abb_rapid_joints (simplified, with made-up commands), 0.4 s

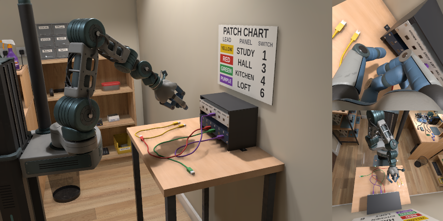R joints 70 -114 9 122 21 6 109, 542 93 988, 70 19 -69, 26 -97 0, 17, tips 0 -18 158, -15 0 129, 0 18 157, 23 0 97. Torso joints 563. Base. Camera 233 -1149 1372, 18 94 -30, 98 -20 -4
MoveAbsJ [69.7,-113.9,9.3,122.0,20.8,6.0,109.0], v10, fine, tool0;
g_MoveTo 16.8;
Set_thumb [0.0,-17.6,157.6];
Set_index [-14.9,0.0,129.4];
Set_middle [0.0,18.2,157.2];
Set_ring [22.7,0.0,96.7];
Set_torso [563.2];
Set_base [0.0,0.0,0.0];

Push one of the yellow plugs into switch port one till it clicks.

MoveAbsJ [65.0,-121.3,16.4,127.7,26.2,-6.7,117.8], v300, fine, tool0;
g_MoveTo 16.2;
Set_index [-17.8,0.0,126.8];
Set_middle [0.0,18.2,157.3];
Set_ring [23.5,0.0,98.3];
Set_base [0.1,0.0,0.0];
